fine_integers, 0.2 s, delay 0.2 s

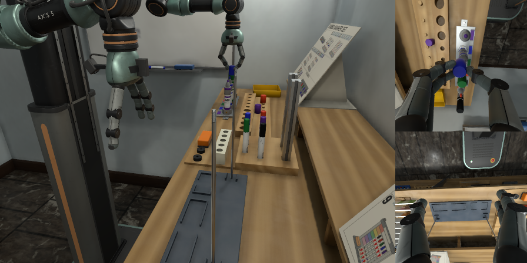R 242 -240 998, 0 0 -100, 0 100 0, 126, tips 0 -75 146, 12 74 147, -12 74 147. L 371 433 999, 0 0 -100, -100 0 0, 17, tips 0 17 145, 12 -17 146, -12 -18 147. Base. Camera 487 -689 1201, -21 89 -41, 97 22 -2
24224,-24006,99797,0,-31401,32,12610,0,-7490,14558,1151,7364,14674,-1152,7364,14674,37143,43272,99868,22176,-22253,39,1704,0,1679,14521,1152,-1718,14629,-1151,-1752,14659,0,0,0

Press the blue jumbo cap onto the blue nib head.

24271,-24039,99776,-2,-31395,15,12610,0,-7487,14559,1151,7360,14675,-1151,7360,14675,36377,43322,99790,22158,-22213,29,258,0,678,14121,1152,-867,14379,-1151,-701,14309,-3,7,-1
